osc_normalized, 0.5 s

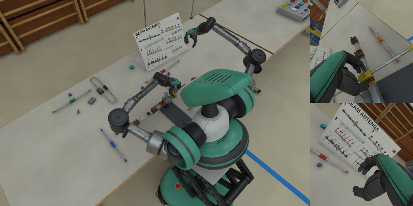R 582 -409 242, 0 0 -100, 100 1 0, 39, tips 15 20 124, 23 74 125, 6 74 125, -10 40 66, -21 39 59. L 419 -106 126, 0 0 -100, -3 100 0, 28, tips 15 -25 124, 24 -68 126, 6 -69 125, -10 -41 66, -21 -39 60. Base. Camera -137 523 1157, 45 -38 -81, -66 -75 -2

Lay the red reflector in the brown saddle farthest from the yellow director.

[0.090, 0.131, -0.130, 0.000, 0.000, 0.000, 0.29, 0.005, 0.036, 0.000, 0.000, -0.013, 0.000, 0.000, -0.014, 0.000, 0.000, 0.000, 0.000, 0.000, 0.000, 0.000, 0.001, -0.001, 0.197, 0.000, 0.001, 0.042, 0.41, 0.000, 0.000, 0.000, 0.000, 0.000, 0.000, 0.000, 0.000, 0.000, 0.000, 0.000, 0.000, 0.000, 0.000, 0.000, 0.000, 0.000, 0.000]
